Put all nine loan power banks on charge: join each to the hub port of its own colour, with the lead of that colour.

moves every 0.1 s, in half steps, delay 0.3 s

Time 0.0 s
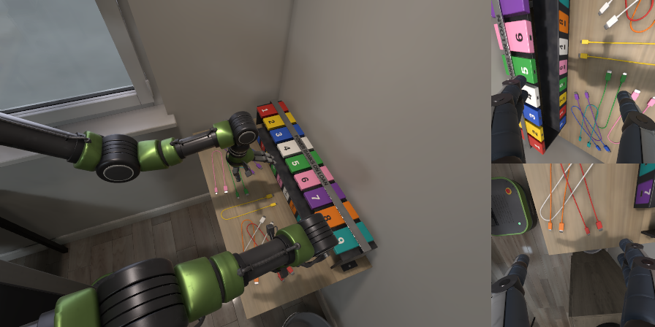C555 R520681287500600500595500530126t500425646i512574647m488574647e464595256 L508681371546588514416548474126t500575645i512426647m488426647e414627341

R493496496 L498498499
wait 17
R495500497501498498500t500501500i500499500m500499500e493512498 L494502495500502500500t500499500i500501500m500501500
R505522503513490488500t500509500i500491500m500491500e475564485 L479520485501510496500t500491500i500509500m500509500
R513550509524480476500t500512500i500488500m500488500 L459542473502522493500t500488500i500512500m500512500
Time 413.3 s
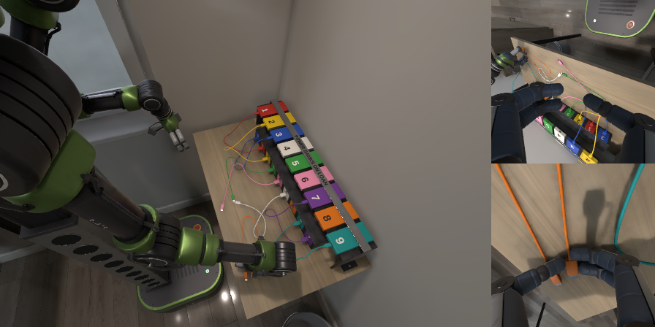C555 R509729294500600500599500487010t500482628i512504630m488514630e450635291 L441678392541582459471554579025t500522629i512479631m488479631e342612378

Ri500498499
hold
hold
R498502499
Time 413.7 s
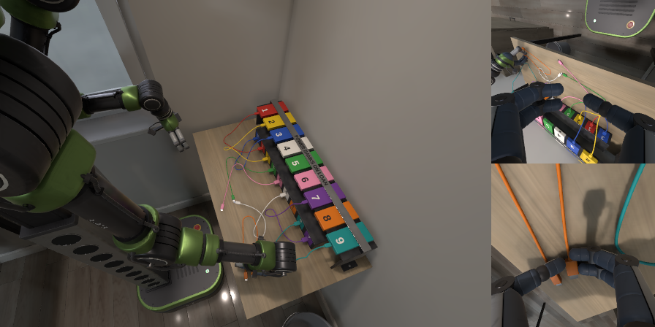C555 R509729294500600500599500487009t500482627i512504630m488513630e450635291 L441678392541582459471554579025t500522629i512479631m488479631e342612378

R498494499
R499488498
R500482500i500497498m500497499
R500476500
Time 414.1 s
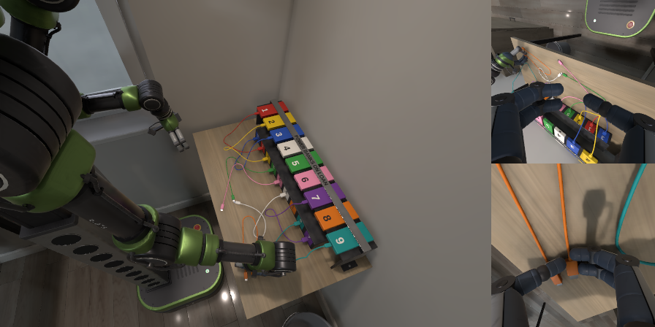C555 R509729294500600500599500487009t500483628i512504630m488513630e449635291 L442678392541582459471554579025t500522629i512479631m488479631e341613378

R499472502499500498500i500496498
R498462509499496490500t500503499
R501450516500490479500
R503434532502476470500
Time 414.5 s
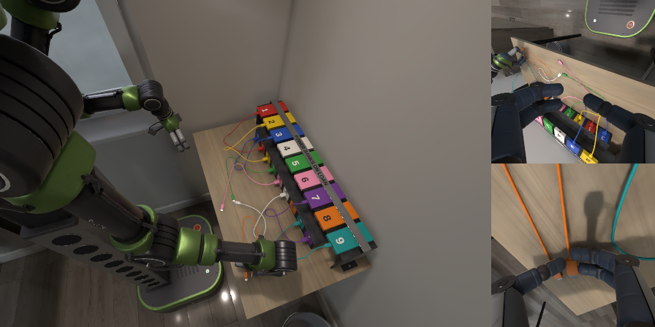C555 R509725294500600500599500487009t500482628i512504630m488512630e447635291 L442678392541582459471554579025t500522629i512479631m488479631e341612378

R505424546500462465500
R507424560501448466500
R510430570499438469500
R514440575497432476500
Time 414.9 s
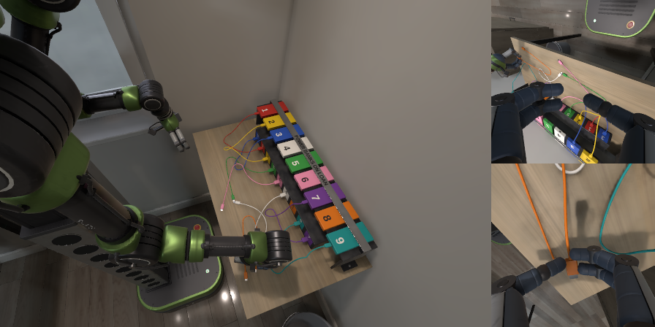C555 R510714299516599501599484499009t500482628i512504631m488512630e436635290 L442678392541582459471554579025t500522629i512479631m488479631e342612378

R515450579494430481500
R516460581494430487500
R515468585493430490500
R511478588490430495500
